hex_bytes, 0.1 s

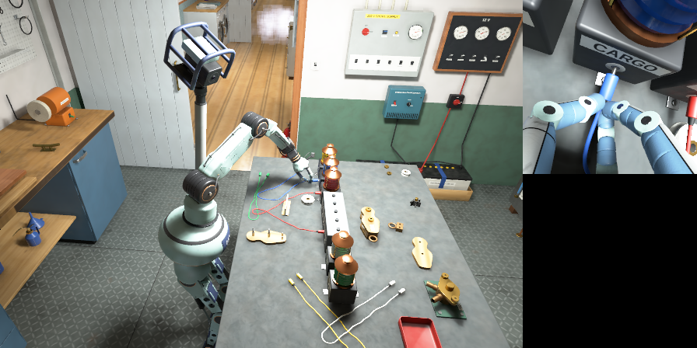R 295 1152 1623, 59 79 -16, -25 0 -97, 2, tips 0 -14 146, -2 0 146, -11 1 151. Base. Camera 1196, 1 57 82, 100 -1 0

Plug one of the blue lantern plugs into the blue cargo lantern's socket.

8177FE80E800800800E27800800800800800800800800800800800800
